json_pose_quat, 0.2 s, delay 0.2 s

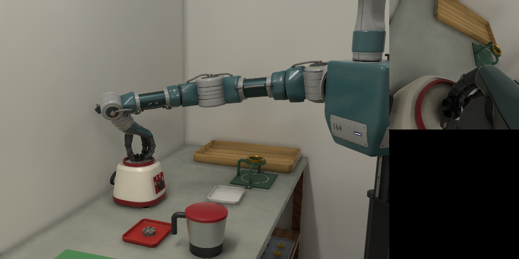R 535 -516 156, -2 -2 -100, -90 -43 2, 31, tips 16 24 124, 21 70 126, 4 69 126, -13 63 122, -28 65 109. Base. Camera 795 840 579, -32 -92 -23, -95 33 0
{"arm": {"position": [0.535, -0.516, 0.156], "rotation": [0.012, 0.846, -0.533, -0.002], "gripper": 0.031, "thumb": [0.016, 0.024, 0.124], "index": [0.021, 0.070, 0.126], "middle": [0.004, 0.069, 0.126], "ring": [-0.013, 0.063, 0.122], "little": [-0.028, 0.065, 0.109]}, "base": [0.000, 0.000, 0.000]}

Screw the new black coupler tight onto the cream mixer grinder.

{"arm": {"position": [0.536, -0.518, 0.157], "rotation": [0.007, 0.905, -0.424, -0.001], "gripper": 0.036, "thumb": [0.016, 0.021, 0.124], "index": [0.021, 0.073, 0.126], "middle": [0.003, 0.072, 0.126], "ring": [-0.013, 0.065, 0.122], "little": [-0.028, 0.067, 0.109]}}
